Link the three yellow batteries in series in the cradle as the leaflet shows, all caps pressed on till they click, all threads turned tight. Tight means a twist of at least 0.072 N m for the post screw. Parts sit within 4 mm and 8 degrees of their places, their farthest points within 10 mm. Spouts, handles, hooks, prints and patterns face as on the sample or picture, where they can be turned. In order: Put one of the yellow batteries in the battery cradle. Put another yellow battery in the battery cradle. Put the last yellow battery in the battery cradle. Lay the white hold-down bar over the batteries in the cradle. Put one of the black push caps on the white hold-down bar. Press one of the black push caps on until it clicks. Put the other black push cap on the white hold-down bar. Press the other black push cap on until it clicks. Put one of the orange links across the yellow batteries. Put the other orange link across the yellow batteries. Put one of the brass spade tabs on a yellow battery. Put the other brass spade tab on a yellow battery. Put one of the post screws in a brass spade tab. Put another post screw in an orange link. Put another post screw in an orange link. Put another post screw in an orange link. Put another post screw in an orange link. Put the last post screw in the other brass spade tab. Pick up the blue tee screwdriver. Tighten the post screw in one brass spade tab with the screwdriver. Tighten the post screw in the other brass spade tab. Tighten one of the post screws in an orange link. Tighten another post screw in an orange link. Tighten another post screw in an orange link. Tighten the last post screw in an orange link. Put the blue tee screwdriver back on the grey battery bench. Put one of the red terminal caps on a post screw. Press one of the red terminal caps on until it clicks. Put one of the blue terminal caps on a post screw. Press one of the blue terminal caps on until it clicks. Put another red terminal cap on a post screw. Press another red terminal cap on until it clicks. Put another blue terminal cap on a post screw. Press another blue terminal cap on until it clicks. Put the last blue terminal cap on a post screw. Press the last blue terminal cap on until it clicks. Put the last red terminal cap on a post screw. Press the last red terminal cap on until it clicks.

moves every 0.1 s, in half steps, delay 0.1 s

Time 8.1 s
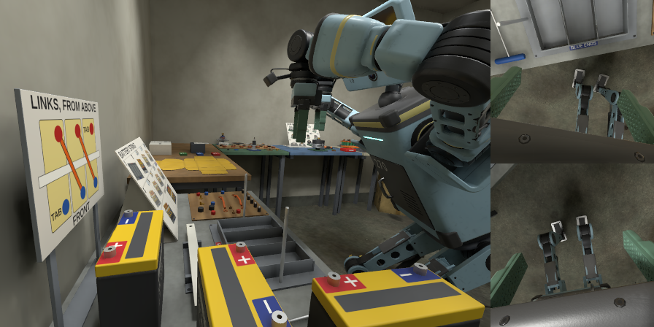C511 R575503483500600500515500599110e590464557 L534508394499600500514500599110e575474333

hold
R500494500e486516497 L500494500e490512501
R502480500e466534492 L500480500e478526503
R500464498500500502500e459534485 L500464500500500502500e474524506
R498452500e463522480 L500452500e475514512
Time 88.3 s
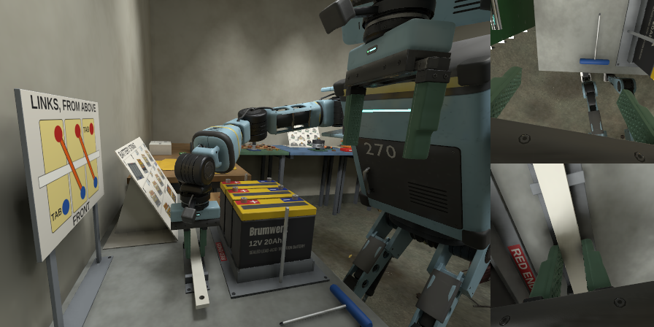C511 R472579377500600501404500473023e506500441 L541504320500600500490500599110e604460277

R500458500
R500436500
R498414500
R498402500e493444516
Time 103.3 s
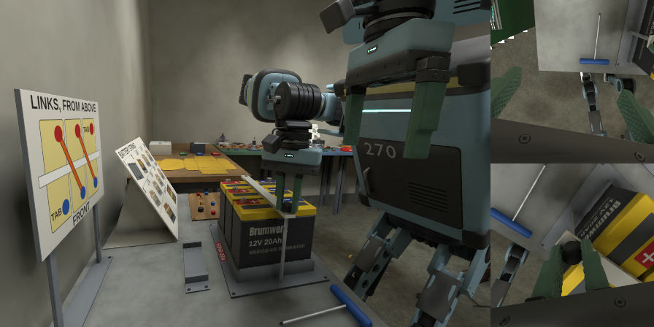C511 R523541361500600500409500541021e507475435 L541504320500600500490500599110e604460277

R500526500e500506498
R500528500
hold
hold
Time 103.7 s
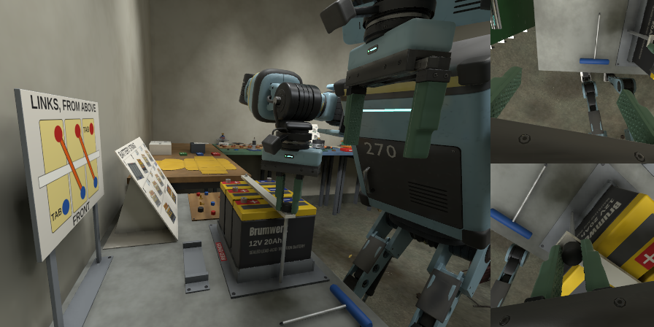C511 R523542361499600500409500541021e507475435 L541504320500600500490500599110e604460277

hold
R500518502
R500512502
R500506502
R500500500
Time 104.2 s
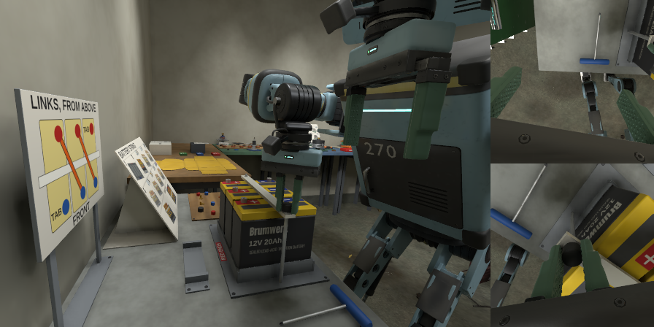C511 R523542361500600500409500541021e507475435 L541504320500600500490500599110e604460277

hold
R500500500
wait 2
R500500500500500500510
R500500500500500500504
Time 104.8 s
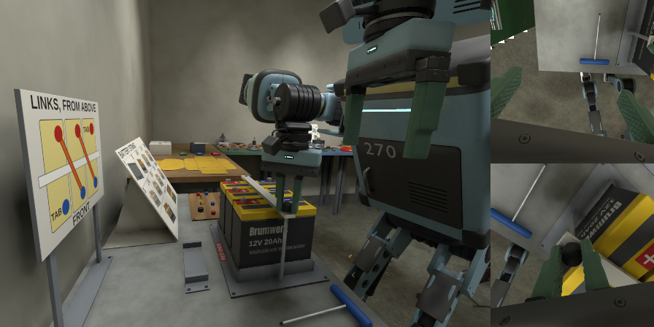C511 R523542361500600500409500541021e507475435 L541504320500600500490500599110e604460277

hold
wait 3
R500494500
R500488502
R500482502
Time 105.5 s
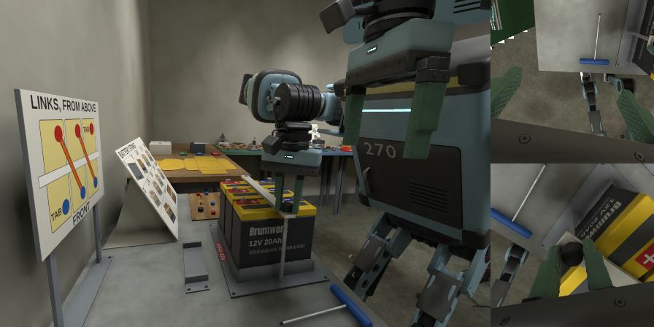C511 R523541361500600500409500541025e507474435 L541504320500600500490500599110e604460277

R500478502
R500482500
R500488500
R500494500
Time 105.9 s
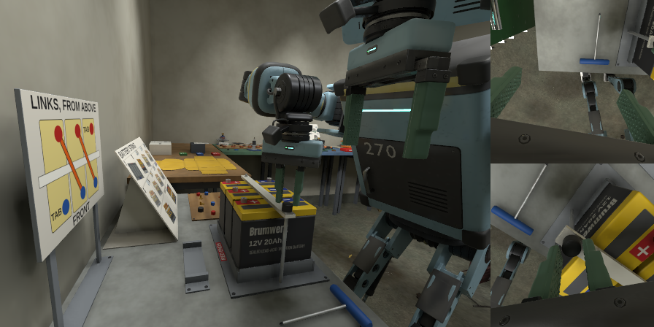C511 R523537361500600500409500541025e507473436 L541504320500600500490500599110e604460277

hold
hold
R500500500500500500475
hold
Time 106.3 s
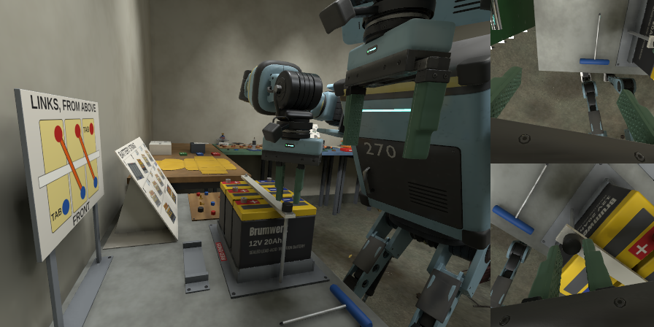C511 R523537362500600500409500541021e507473436 L541504320500600500490500599110e604460277

hold
hold
hold
hold
R500506500
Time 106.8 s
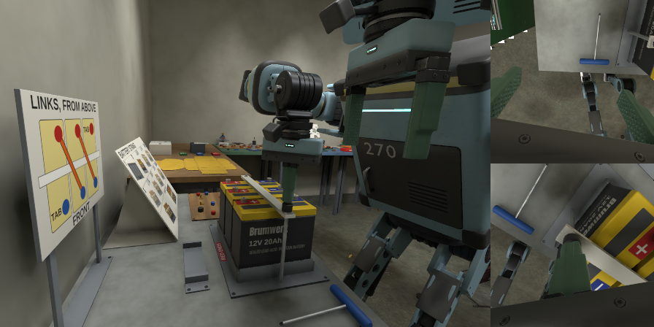C511 R523536361500600500409500541000e507472436 L541504320500600500490500599110e604460277

R500512500
R500516500
R500518500
R500526500
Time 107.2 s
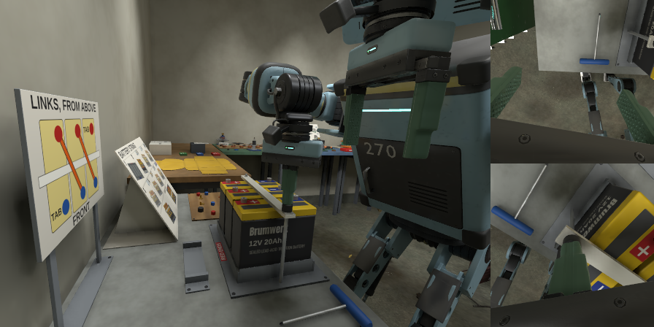C511 R523538362500600500409500541000e507473436 L541504320500600500490500599110e604460277

R500530500
hold
R500530500
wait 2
R498516500
R496502502e500494504
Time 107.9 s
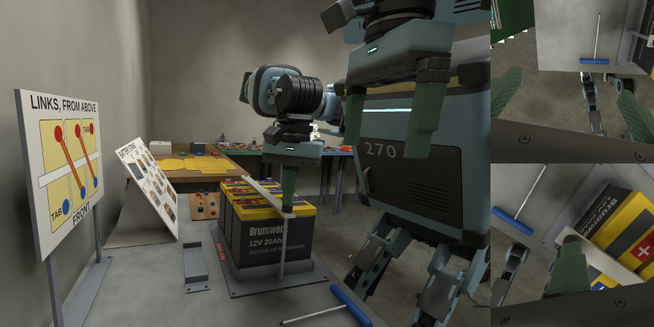C511 R523538362499600500409499541000e507474436 L541504320500600500490500599110e604460277

R489482515500502498500e497486518
R478464533500504500534e494476536
R464466556498508500500
R453482573500512500500
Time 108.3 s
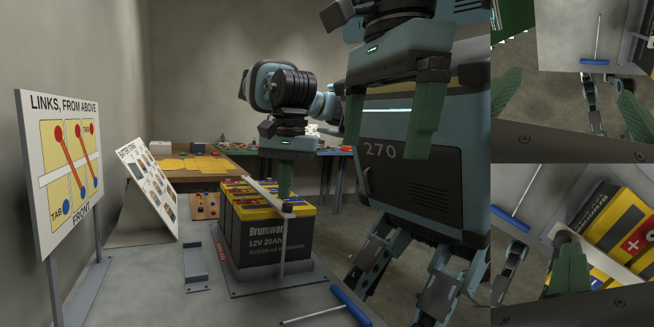C511 R519533366500600500410500543013e506470444 L541504320500600500490500599110e604461277

R442490584500514500500
R440498590500512500500e492498594
R440502592502512500500e502498594
R440500590502514500500e504502588
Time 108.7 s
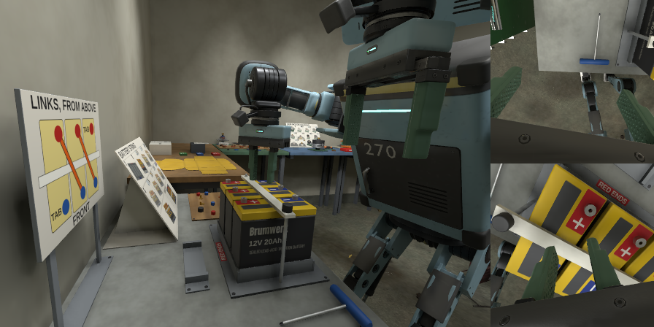C511 R507531385500600500414500552034e504470464 L541504320500600500490500599110e604460277

R442500590502514500500e508508589
R440500590500514500500e512510585
R440500592500514500500e517510579
R440502592502514500500e519510573
